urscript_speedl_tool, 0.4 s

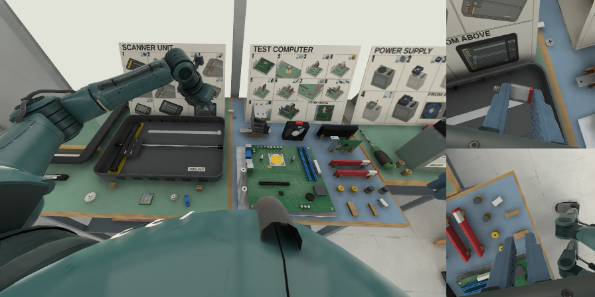R 446 313 152, 0 100 0, -18 0 -98, 13. L -60 369 514, 24 88 41, 87 -1 -49, 25. Base. Head 14 50. Camera 494, 0 77 64, 100 0 0

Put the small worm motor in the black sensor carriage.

speedl(in_tool([0.000, 0.000, 0.000, 0.00, 0.00, 0.00]), a=5) # right
rq_move(225) # right
speedl(in_tool([-0.169, -0.125, -0.074, -0.35, 0.00, 0.67]), a=5) # left
rq_move(254) # left
set_base([0.000, 0.000, 0.000])
set_head([0.00, 0.00])
